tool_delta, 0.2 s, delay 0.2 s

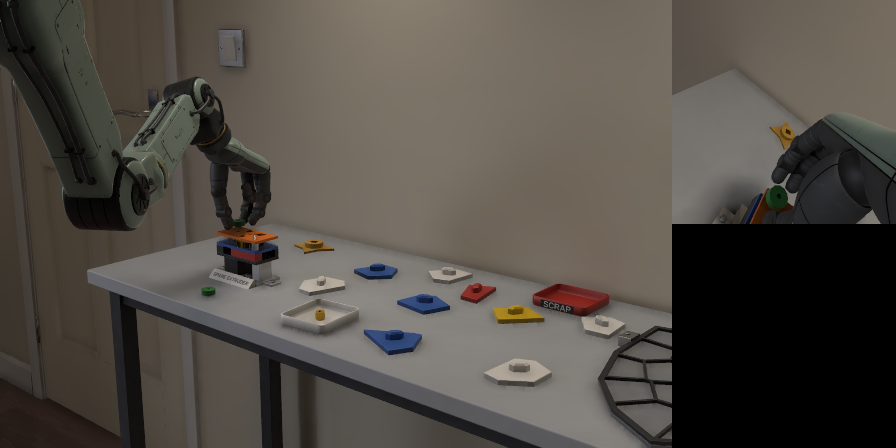R -187 394 1646, 0 100 0, 65 0 76, 30, tips 19 31 148, 30 80 150, 8 81 149, -13 48 79. Camera 499, 0 24 97, 100 1 0

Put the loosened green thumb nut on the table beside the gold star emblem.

R500500500500500500490t500505500i500492500m500494500r500500500
